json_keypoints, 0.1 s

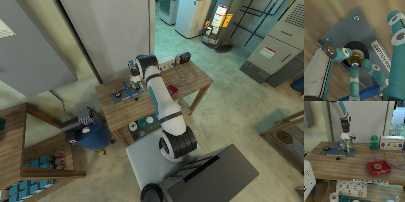R 729 -66 906, 0 0 -100, -1 100 0, 26, tips 0 -20 146, 89 -29 145, 13 17 146, -12 17 146, -98 -32 141. Camera 6 153 1746, 49 -26 -83, -47 -88 0
{"arm": {"points": [728.9, -65.8, 1026.5, 729.0, -88.9, 906.5, 728.4, -43.0, 906.4], "thumb": [0.0, -20.4, 146.3], "index": [88.8, -29.3, 144.7], "middle": [12.9, 17.1, 146.3], "ring": [-12.1, 17.1, 146.1], "little": [-98.2, -31.9, 141.1]}}

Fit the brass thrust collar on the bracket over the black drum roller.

{"arm": {"points": [728.3, -65.6, 1024.9, 728.4, -95.1, 905.0, 727.6, -36.4, 904.9], "thumb": [0.0, -28.0, 146.3], "index": [100.5, -32.8, 138.7], "middle": [16.9, 23.2, 146.3], "ring": [-16.0, 21.9, 146.1], "little": [-106.3, -34.4, 135.1]}}
